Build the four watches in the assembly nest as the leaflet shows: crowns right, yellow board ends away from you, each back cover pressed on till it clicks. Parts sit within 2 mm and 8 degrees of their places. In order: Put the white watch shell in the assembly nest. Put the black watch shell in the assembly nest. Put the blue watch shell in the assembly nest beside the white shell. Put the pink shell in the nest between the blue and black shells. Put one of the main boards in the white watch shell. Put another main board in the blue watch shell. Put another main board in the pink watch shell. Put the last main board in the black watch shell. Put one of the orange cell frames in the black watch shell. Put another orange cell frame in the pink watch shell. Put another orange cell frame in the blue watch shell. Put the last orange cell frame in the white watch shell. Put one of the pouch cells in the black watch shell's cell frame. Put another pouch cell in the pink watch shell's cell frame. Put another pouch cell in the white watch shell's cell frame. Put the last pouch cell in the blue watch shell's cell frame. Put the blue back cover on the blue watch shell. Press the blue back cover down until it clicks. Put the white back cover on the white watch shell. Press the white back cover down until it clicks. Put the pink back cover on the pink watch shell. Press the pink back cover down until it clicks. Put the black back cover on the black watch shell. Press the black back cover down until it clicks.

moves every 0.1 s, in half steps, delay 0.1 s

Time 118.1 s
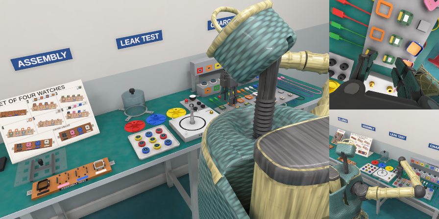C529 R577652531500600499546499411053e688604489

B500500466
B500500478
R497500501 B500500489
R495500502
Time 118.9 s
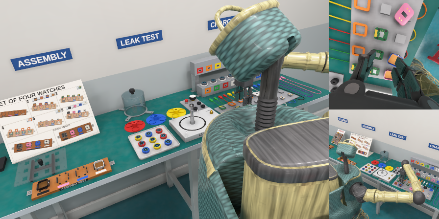C529 R589652529500600499539499408053e697604480

R527532455500526500500
R528530458502524501500
R519522473500516500500
R507512485
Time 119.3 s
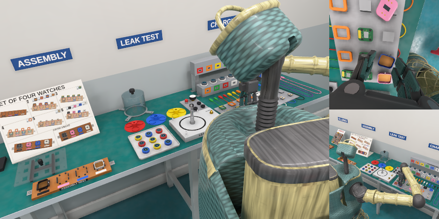C529 R594658521500600499524499403053e703607474

R500504496500502500500
hold
R500498500
R501498498
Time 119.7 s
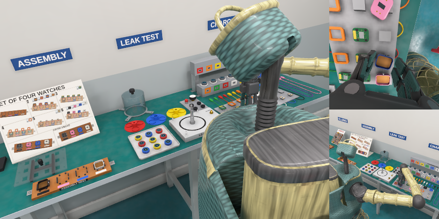C529 R594659521500600499523499403053e703607473

hold
hold
hold
R498500499
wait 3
R500506500
R500512500
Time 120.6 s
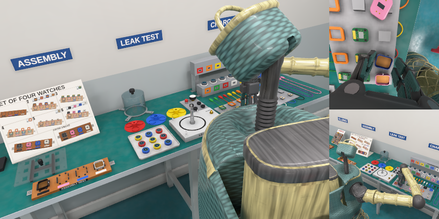C529 R594659520500600499523499403053e704607473

R500514500
R500512500
hold
R500502500
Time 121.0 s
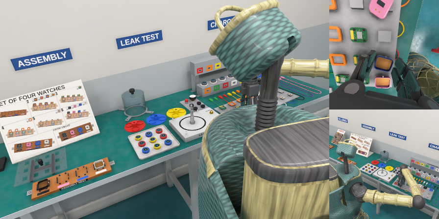C529 R594662520500600499523499403053e704608473

R500500500500500500489
hold
hold
hold
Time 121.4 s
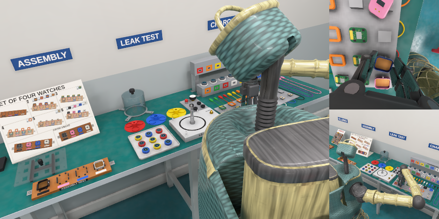C529 R594662520500600499523499403045e704608473

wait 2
R494482499
R483468499500502500500
R458470501501506498500e469484530
R432480505501510498500e449488550
